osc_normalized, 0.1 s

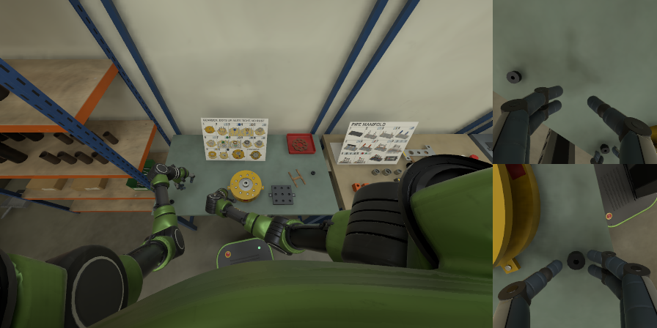R 407 66 851, 0 0 -100, -91 42 0, 34, tips 0 -26 145, 12 25 146, -12 25 146. L 541 264 919, 0 0 -100, 45 -89 0, 35, tips 0 26 145, 12 -25 147, -12 -26 147. Base. Head -11 60. Camera 99 -11 1828, 49 -9 -87, -19 -98 0

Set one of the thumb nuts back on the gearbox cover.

[0.001, 0.001, -0.003, 0.000, 0.000, 0.000, 0.45, 0.000, 0.000, 0.000, 0.000, 0.000, 0.000, 0.000, 0.000, 0.000, 0.000, 0.000, 0.000, 0.000, 0.000, 0.000, 0.46, 0.000, 0.000, 0.000, 0.000, 0.000, 0.000, 0.000, 0.000, 0.000, 0.000, 0.000, 0.000, 0.000, 0.000]
